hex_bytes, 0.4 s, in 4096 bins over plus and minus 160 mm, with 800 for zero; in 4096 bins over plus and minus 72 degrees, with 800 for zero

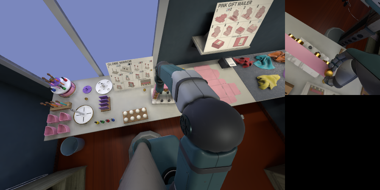R 122 630 347, 4 80 60, -5 60 -80, 26, tips 15 26 124, 23 68 125, 7 67 125. Base. Head 80 67. Camera 913, 0 92 39, 100 0 0

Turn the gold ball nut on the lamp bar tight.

7FE8077FF800800800CBF8038398008007CC8097F380C803800800800800800
